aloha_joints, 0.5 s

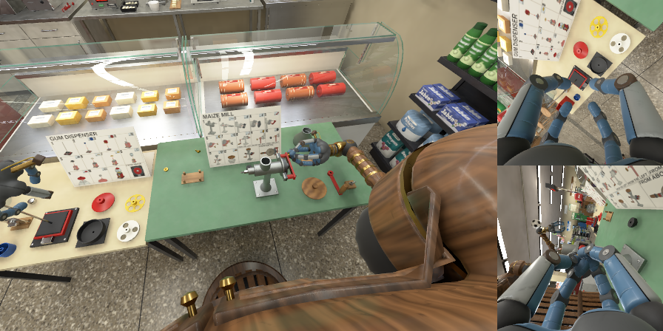R joints 90 45 -92 70 137 -93 109, 541 -399 195, 17 98 1, -56 11 -82, 0, tips 0 -7 173, 17 -10 177, 21 4 170, 9 2 161. L joints 89 70 -79 130 -122 100 -83, 561 517 386, 37 21 -91, -35 -87 -34, 56, tips 0 38 179, 38 0 179, 0 -38 179, -37 0 179. Torso joints 467. Base. Camera 95 -24 900, 54 -19 -82, -34 -94 0
[1.555, 1.230, -1.383, 2.275, -2.129, 1.738, -1.444, 0.29, 0.000, 0.038, 0.179, 0.038, 0.000, 0.179, 0.000, -0.038, 0.179, -0.037, 0.000, 0.179, 1.575, 0.793, -1.613, 1.224, 2.395, -1.625, 1.908, 0.00, 0.000, -0.007, 0.173, 0.017, -0.010, 0.177, 0.021, 0.004, 0.170, 0.009, 0.002, 0.161, 0.467, 0.000, 0.000, 0.000]

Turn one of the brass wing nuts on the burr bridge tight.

[1.551, 1.232, -1.382, 2.270, -2.128, 1.739, -1.444, 0.29, 0.000, 0.038, 0.179, 0.038, 0.000, 0.179, 0.000, -0.038, 0.179, -0.038, 0.000, 0.179, 1.548, 0.818, -1.643, 1.208, 2.427, -1.598, 2.100, 0.00, 0.000, 0.008, 0.162, -0.021, 0.000, 0.150, 0.000, -0.019, 0.153, 0.015, 0.000, 0.157, 0.466, 0.000, 0.000, 0.000]
